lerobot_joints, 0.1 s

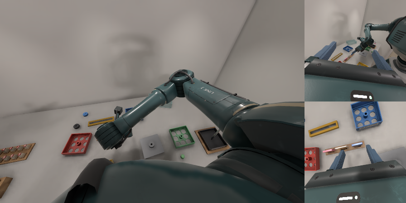R joints 77 12 -104 114 -137 97 119, 398 -11 75, 53 -12 -84, -23 -97 0, 65. L joints -9 42 47 115 -46 90 -53, 318 331 331, 32 -95 -7, -95 -32 -7, 110. Torso joints 384. Base. Head -25 45. Camera 103 -34 534, 64 -30 -71, -42 -91 0
{"right_j1.pos": 77.1, "right_j2.pos": 12.0, "right_j3.pos": -103.9, "right_j4.pos": 114.3, "right_j5.pos": -137.3, "right_j6.pos": 96.7, "right_j7.pos": 119.5, "right_grip.pos": 59, "left_j1.pos": -9.3, "left_j2.pos": 42.3, "left_j3.pos": 47.2, "left_j4.pos": 115.1, "left_j5.pos": -46.2, "left_j6.pos": 90.4, "left_j7.pos": -53.1, "left_grip.pos": 100, "t1.pos": 383.9, "forward.pos": 0.0, "left.pos": 0.0, "turn_left.pos": 0.0, "pan.pos": -25.0, "tilt.pos": 44.9}

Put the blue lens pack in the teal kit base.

{"right_j1.pos": 76.9, "right_j2.pos": 12.4, "right_j3.pos": -104.2, "right_j4.pos": 114.1, "right_j5.pos": -137.7, "right_j6.pos": 96.1, "right_j7.pos": 119.1, "right_grip.pos": 43, "left_j1.pos": -9.3, "left_j2.pos": 42.3, "left_j3.pos": 47.2, "left_j4.pos": 115.1, "left_j5.pos": -46.2, "left_j6.pos": 90.4, "left_j7.pos": -53.1, "left_grip.pos": 100, "t1.pos": 383.9, "forward.pos": 0.0, "left.pos": 0.0, "turn_left.pos": 0.0, "pan.pos": -25.0, "tilt.pos": 44.9}
